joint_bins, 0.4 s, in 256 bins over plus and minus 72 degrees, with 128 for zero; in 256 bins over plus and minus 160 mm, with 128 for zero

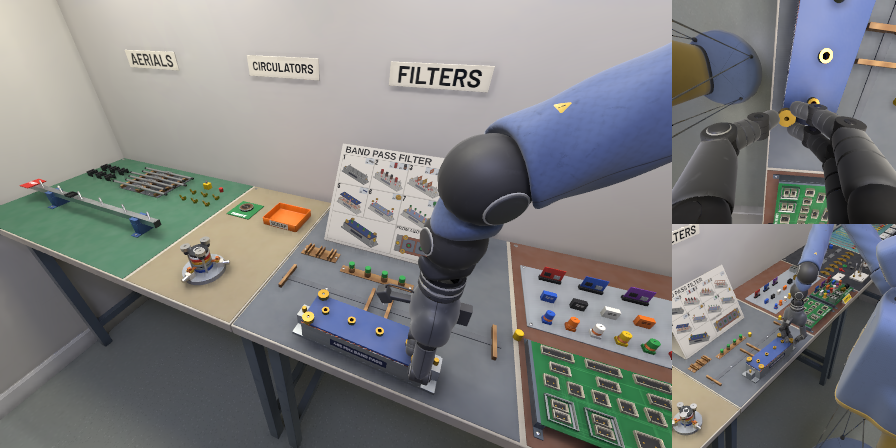R joints 128 19 -116 140 -55 14 -151, 462 -17 90, 1 0 -100, 100 -3 1, 11, tips 0 -17 176, 15 17 178, -15 15 178. Torso joints 596. Camera 139 25 577, 78 27 -57, 32 -95 0

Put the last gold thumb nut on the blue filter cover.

127 128 128 128 128 127 128 0 128 128 128 128 128 128 128 128 128 128
